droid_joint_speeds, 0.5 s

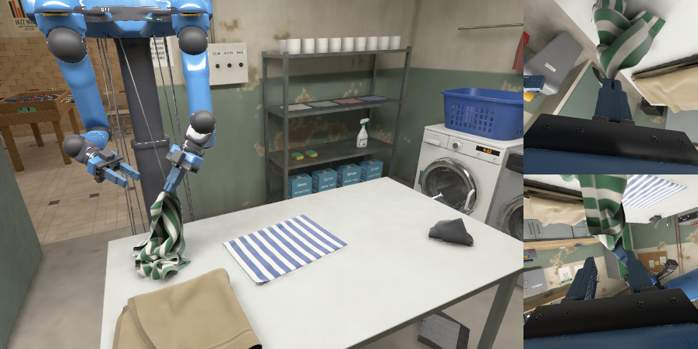R joints 8 -26 129 55 -63 -60, 416 -98 1105, 65 65 -39, -70 71 0, 44. L joints -11 11 107 34 -100 -27, 507 12 1089, 14 -58 -80, 78 57 -28, 2. Torso joints 835. Base. Camera 1386 -47 1476, -85 35 -39, 39 92 -3

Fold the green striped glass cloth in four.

[-0.38, -0.07, -0.01, -0.44, 0.53, 0.13, 0.56, 0.00, 0.00, 0.01, 0.00, 0.00, 0.00, 1.00, 0.000, 0.000, 0.000, 0.000]
